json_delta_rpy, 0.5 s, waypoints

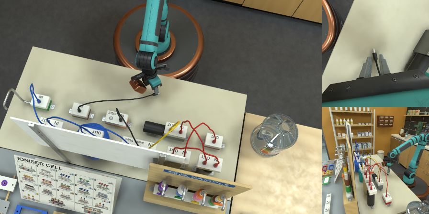R 482 184 827, 14 29 -95, 54 78 32, 21. Base. Camera 1116 418 2494, -32 -10 -94, -43 90 5

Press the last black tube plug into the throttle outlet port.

{"arm": {"position": {"x": 11.2, "y": 1.1, "z": -27.6}, "rotation": {"roll": 0.7, "pitch": 1.1, "yaw": -0.1}}, "base": {"forward": -0.2, "left": -0.1, "turn_left": 0.0}}
